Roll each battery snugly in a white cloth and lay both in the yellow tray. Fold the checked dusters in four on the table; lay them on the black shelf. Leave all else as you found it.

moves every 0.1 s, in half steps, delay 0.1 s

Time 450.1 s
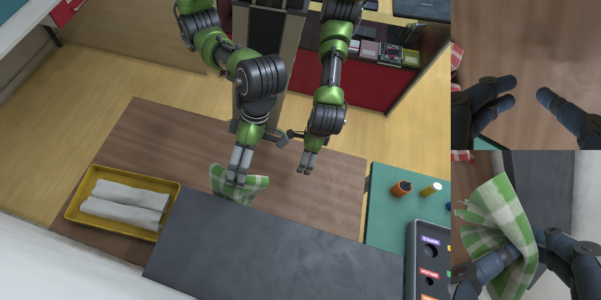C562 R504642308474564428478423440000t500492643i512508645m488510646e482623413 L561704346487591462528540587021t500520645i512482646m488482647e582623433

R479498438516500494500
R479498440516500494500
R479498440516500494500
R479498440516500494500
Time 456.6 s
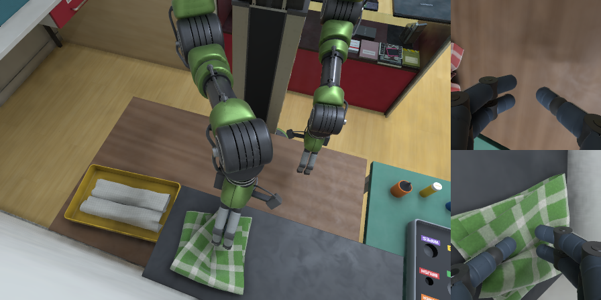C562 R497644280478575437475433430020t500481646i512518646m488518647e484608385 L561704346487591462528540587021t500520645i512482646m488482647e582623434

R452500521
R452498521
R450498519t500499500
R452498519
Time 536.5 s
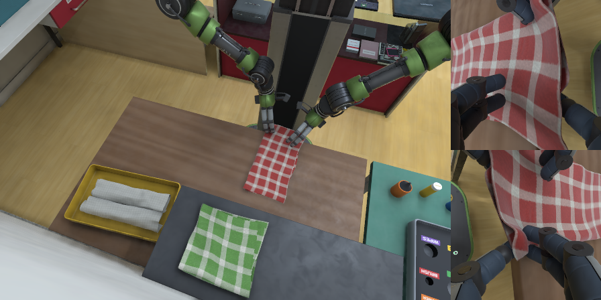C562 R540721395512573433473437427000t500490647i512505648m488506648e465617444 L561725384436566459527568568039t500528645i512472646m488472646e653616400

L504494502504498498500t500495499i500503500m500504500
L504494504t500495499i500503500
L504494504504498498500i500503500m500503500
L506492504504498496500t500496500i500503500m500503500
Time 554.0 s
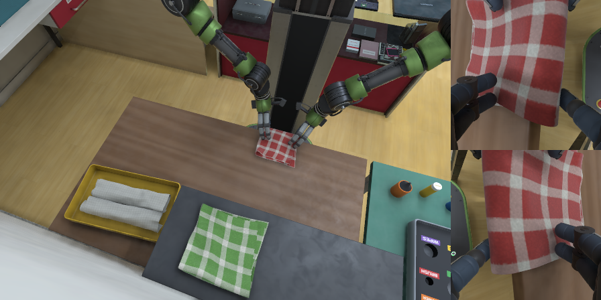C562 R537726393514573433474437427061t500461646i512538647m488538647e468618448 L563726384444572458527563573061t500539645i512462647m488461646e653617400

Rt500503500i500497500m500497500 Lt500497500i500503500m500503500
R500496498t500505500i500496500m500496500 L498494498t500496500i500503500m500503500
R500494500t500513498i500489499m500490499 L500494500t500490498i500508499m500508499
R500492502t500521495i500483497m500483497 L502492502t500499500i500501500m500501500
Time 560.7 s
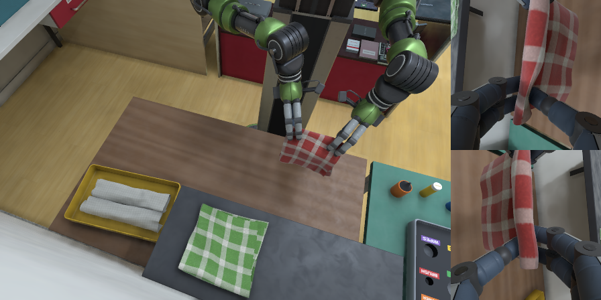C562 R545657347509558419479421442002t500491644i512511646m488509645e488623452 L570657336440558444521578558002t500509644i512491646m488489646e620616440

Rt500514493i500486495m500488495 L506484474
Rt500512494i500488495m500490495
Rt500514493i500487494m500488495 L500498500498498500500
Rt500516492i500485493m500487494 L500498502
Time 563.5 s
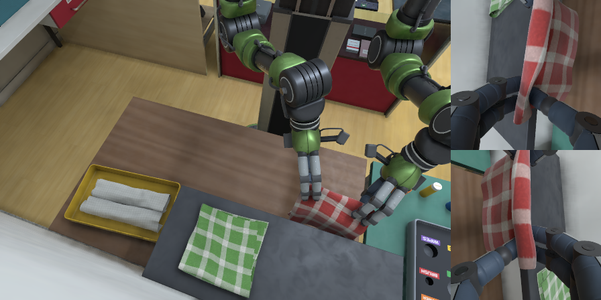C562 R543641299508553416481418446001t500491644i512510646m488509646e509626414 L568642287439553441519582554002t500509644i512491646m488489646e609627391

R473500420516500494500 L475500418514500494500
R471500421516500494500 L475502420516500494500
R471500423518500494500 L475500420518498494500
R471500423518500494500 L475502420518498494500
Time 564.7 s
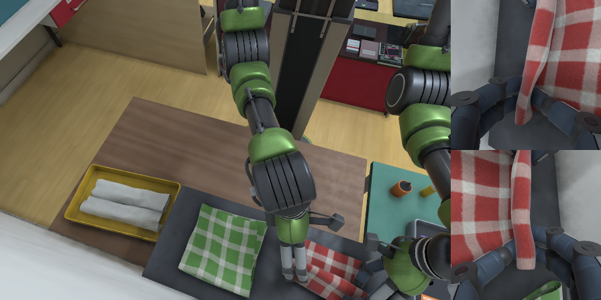C562 R532643262514574434473439426001t500491644i512510646m488509646e510607371 L556643250445574460527561575002t500509644i512491646m488489646e599610343

R496498502
hold
hold
L500500502
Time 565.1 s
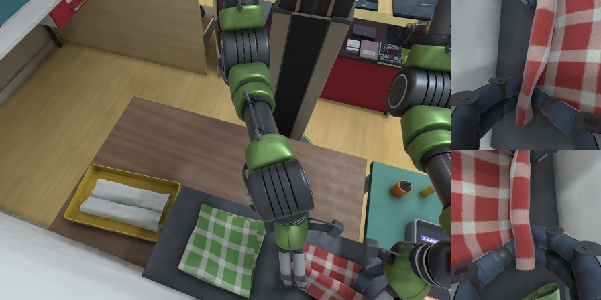C562 R531642261515575435473440425001t500491644i512510646m488509646e510605369 L556643249446575461528560575002t500509644i512491646m488490646e598608341

R498502506 L500500504
R498504508 L502502508502498500500
R498508512502500500500t500515492i500486493m500488494 L502504510t500485493i500513495m500513495
R500510514t500508497i500492497m500494498 L504506512t500492497i500507498m500507498
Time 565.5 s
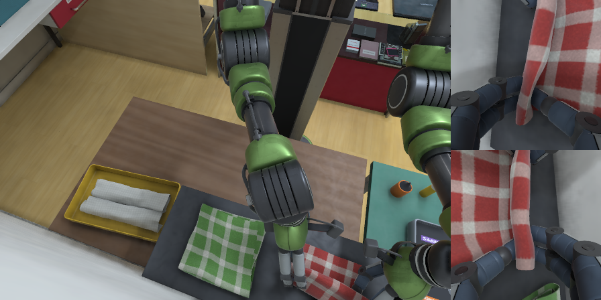C562 R531643261515575435473440425001t500491644i512510646m488509646e510605369 L556643249446575461527559576002t500509644i512491646m488490646e598608341

Rt500497500i500501499m500503500 L502506510t500503500i500498500m500499500
R498506510502500500500t500494501i500504500m500506501 Lt500506502i500495501m500496501
R498502504t500490502i500507500m500509501 L500502502502500500500t500509502i500491501m500493501
R498500500502500500500m500507501 L498500500t500508502
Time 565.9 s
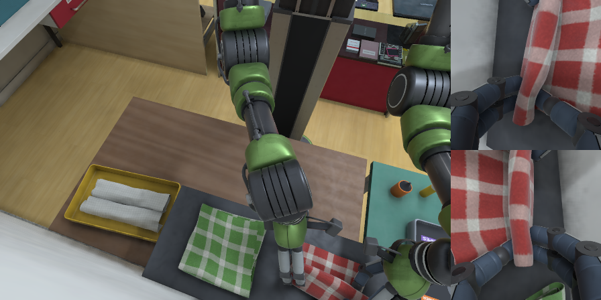C562 R531644262515576436473441424008t500487644i512512646m488512646e510606370 L557644250447575461527559576008t500513645i512488646m488487646e598609342

R498496496t500494501i500506501m500506501 L496498498t500506500i500494500m500494500
R496496496502500498500m500503500 L496498496m500497500
R496496494t500496500i500504500m500504500 L494496494502500500500t500503500i500496500m500496500
R496496494502500498500 L494494494t500502500
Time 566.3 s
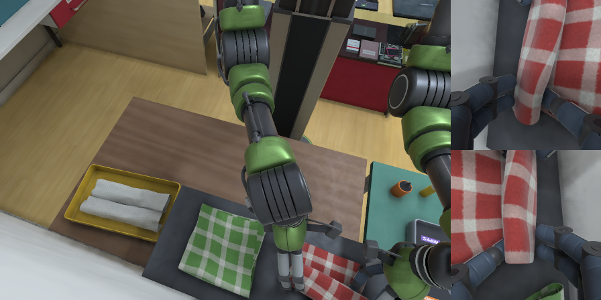C562 R531644261515576437472442423022t500480646i512519647m488519647e510605369 L556644249446575462527558577022t500520646i512482647m488481647e598608341

R496496492502500500500t500496500i500504500m500505500 L494494492502500498500t500504500i500495500m500496500
R494494490 L496494492502500498500i500497500
R494494488502500500500t500496500i500505500m500505500 L496494490502500498500t500505500i500495500m500496500
R494496486 L494492488502500498500i500497500
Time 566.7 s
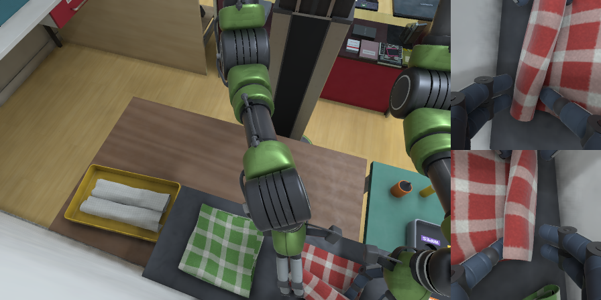C562 R530643259515577438472443423030t500476646i512522647m488523647e509603366 L555644247447576463527557578030t500524646i512477647m488477647e597606339

R492494480502500498500t500496500i500504500m500503500 L492492480504500498500t500503500i500496500m500496500
R490494472504500498500 L490494472504500498500i500498500
R488490472 L490490472502500500500
R492482480498500500500 L492482482496500502500
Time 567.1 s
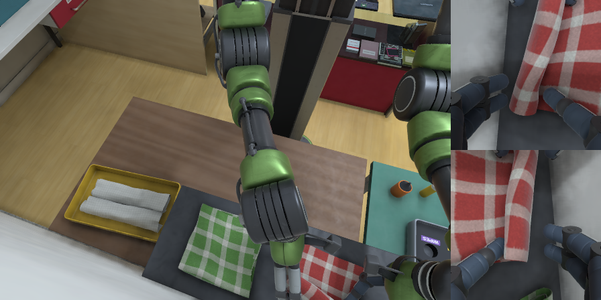C562 R529643255516578439472445422038t500472646i512527647m488526647e509600363 L554643243448577465528555579037t500527646i512473647m488473647e596603334

R496472494490500504500 L496470494490500504500
R500460504484500506500 L500460504486500504500
R502454512482500506500t500501500 L502452512482500506500m500501500
R504452516480500506500 L504452516482500506500
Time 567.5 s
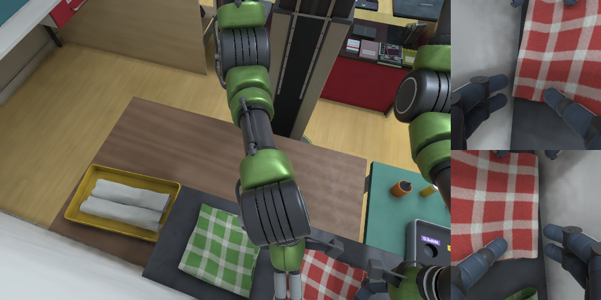C562 R528638253515575436473440424038t500472646i512527647m488527647e509599362 L554638241446575461527559576037t500528646i512473647m488473647e596602334

R504458518482500506500i500499500 L504458516482500506500
R504462516484500506500 L504464516484500506500
R502470516488500504500 L502470516486500504500
R502476514490500502500 L502476514490500504500
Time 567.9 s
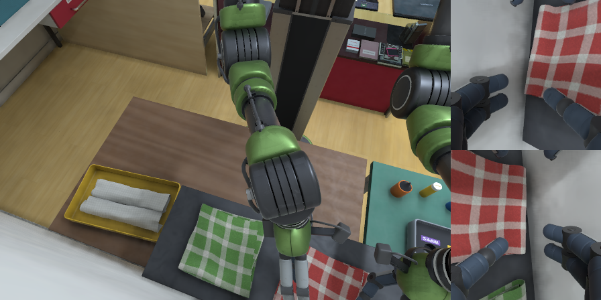C562 R529631255512569428475432431037t500473646i512526647m488527647e510603366 L555631244444568454525567570037t500528646i512473647m488474647e598606338

R502484512492500502500 L500482512
L500488508496500502500
R500494506 L500494506
hold
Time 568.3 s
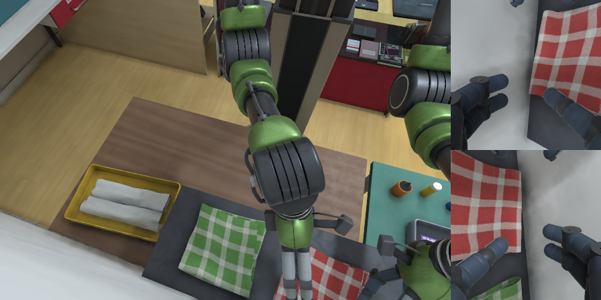C562 R529629257511566426476429433037t500473646i512526647m488527647e510605369 L555629245443566451524570567037t500528646i512473647m488474647e598608341

hold
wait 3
R498498506 L498496506
hold
hold
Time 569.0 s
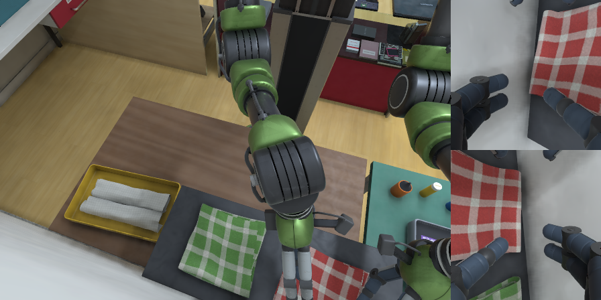C562 R529629257511566426476429434037t500473646i512526647m488527647e510605369 L555629245442566451523570567037t500528646i512473647m488474647e598608341

hold
R500494514498502502500i500501500 L502496512498500500500
R500492526496502504500t500499500m500501500 L508492524494498500500t500501500i500499500m500499500
R503486546492502506500 L517488542488498500500
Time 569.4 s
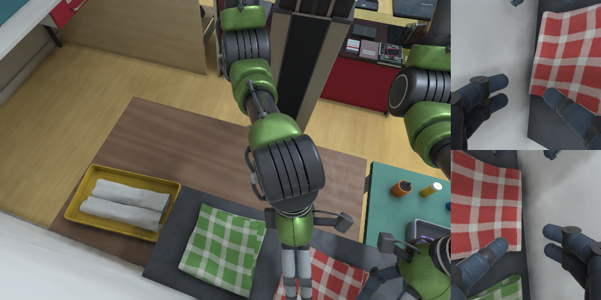C562 R529629258510566425476429434037t500473646i512526647m488527647e510606370 L555628246442565451523571567037t500528646i512473647m488474647e598609341

R501482562488504508500t500498500i500502500m500502500 L525482556484496500500t500502500i500498500m500497500
R499480580484504510500i500502500 L531482567482494500500
R498482590484506510500t500497500i500503500m500503500 L537482575480492500500t500503500i500497500m500497500
R494484594484506510500 L537484577480492500500
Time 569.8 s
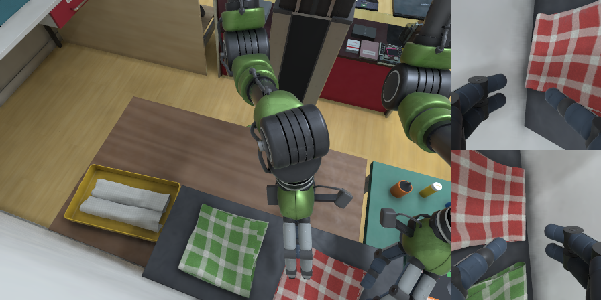C562 R530626267506561421479424439041t500471646i512528647m488528647e511612378 L559626254444561444522576561041t500529646i512472647m488471647e601615350

R490486592486506510500t500497500i500503500m500503500 L539486577482492498500t500503500i500497500m500497500
R488490590488506510500 L537490575484494498500
R484494588490506510500t500497500i500503500m500503500 L537496571488494498500t500503500i500497500m500497500
R478500586494506508500 L535500569490492498500
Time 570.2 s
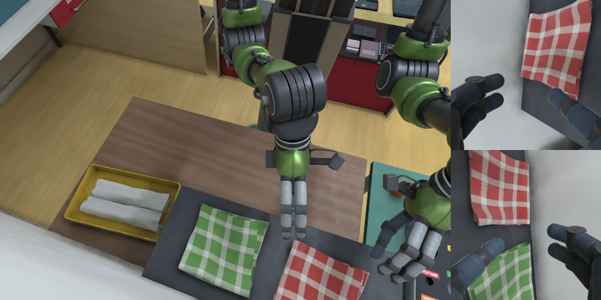C562 R528624282500555417481418446046t500468646i512531647m488531647e511619392 L566624266447555436520582554046t500532646i512469647m488469647e604622365

R472504587494506506500t500497500i500503500m500503500 L535502567492492498500t500503500i500497500m500497500
R466506585496506506500i500503500 L535506565492492498500
R460508585496506506500t500497500i500504500m500503500 L535508563492492498500t500503500i500496500m500496500
R456512585496506506500t500497500m500503500 L535512561492492498500i500497500
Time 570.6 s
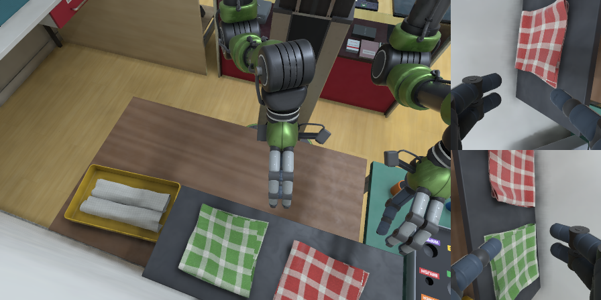C562 R523625296495552415483416449052t500465646i512534647m488534647e509624406 L572625276450552431518584550052t500535646i512466647m488466647e607625378

R452514585496506506500t500497500i500503500m500504500 L535514559494492498500t500504500i500496500m500497500
R449516583496506506500t500497500i500503500 L535516559494492496500m500498500
R449518583498506506500t500496500i500504500m500504500 L533518559496492496500t500504500i500497500m500497500
R449520581498506504500i500503500 L531520559496492496500
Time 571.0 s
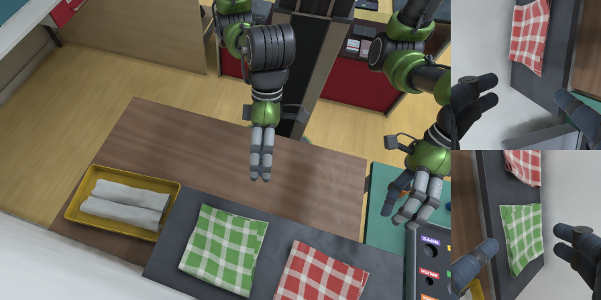C562 R516627309491550414484414451059t500462646i512537647m488537647e505627420 L578627286454550427517586548059t500539646i512462647m488463647e609627391

R451520581500506504500t500496500i500504500m500503500 L531520559496492498500t500503500i500497500m500496500
R455522581500508504500 L529520559498492496500i500497500
R457522581500508504500t500497500i500504500m500504500 L529522561498492496500t500503500i500496500m500496500
R461524581502508504500 L527524562498492496500t500503500
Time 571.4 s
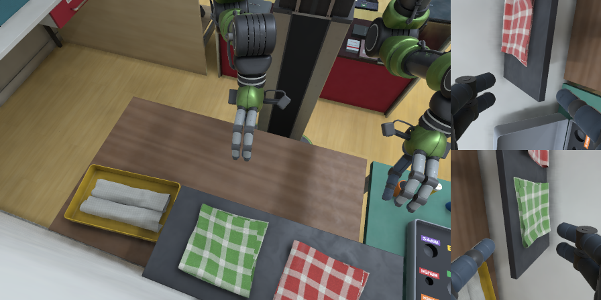C562 R508631322487550414484414452066t500458646i512541647m488540647e503627436 L583631295458550424517587547065t500542646i512460647m488460647e610627404

R461526579502508504500t500497500i500503500m500504500 L527528564500492496500t500504500i500496500m500496500
R463532579502506504500 L527532564500490496500
R465536577504506504500t500496500i500504500m500504500 L527536564502490494500t500504500i500496500m500496500
R467540577504506504500i500503500 L525540564502492494500
